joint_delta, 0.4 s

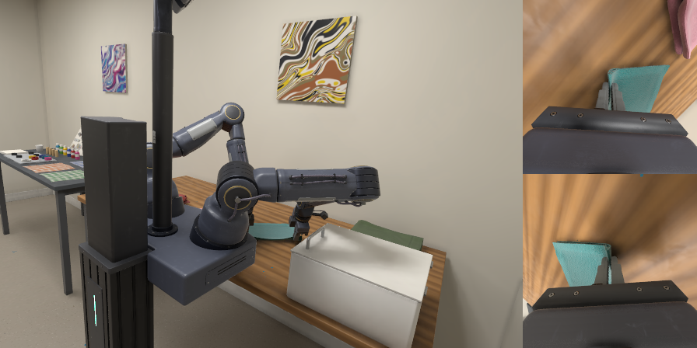R joints 45 71 50 104 -100 39 -73, 517 -156 28, 31 30 -90, -65 -63 -43, 5. L joints -30 70 13 114 -88 53 75, 354 13 29, 31 29 -90, 66 62 43, 5. Torso joints 592. Base. Camera -491 -676 550, 79 57 -23, 60 -80 8

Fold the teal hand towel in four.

R513500498508489487502501 L489512499496498506517501 B500500500
